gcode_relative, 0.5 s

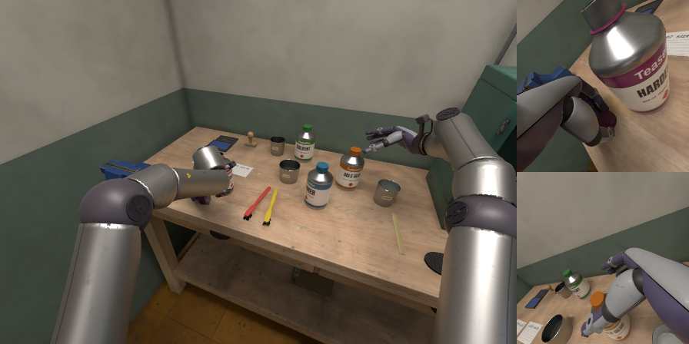R 736 -415 204, 42 76 -50, 87 -49 -1, 106, tips 17 -12 136, 28 114 137, 5 115 138, -18 116 134. L 685 170 19, -1 0 -100, -77 -64 1, 32, tips 17 -25 137, 24 -74 138, 6 -73 138, -13 -69 134. Camera 58 -4 580, 81 -4 -59, -4 -100 0

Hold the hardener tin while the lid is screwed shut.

T1 G91 G1 X-1.5 Y47.9 Z31.1 A0.4 B0.6 C-2.1 S105.6
T2 G91 G1 X-1.3 Y-0.7 Z58.9 A0.2 B-0.6 C1.1 S13.9
T2 M100 (thumb) 1.1 -7.6 -2.5
T2 M100 (index) -0.5 7.1 -1.5
T2 M100 (middle) 0.0 4.2 -0.9
T2 M100 (ring) 0.5 1.0 0.0
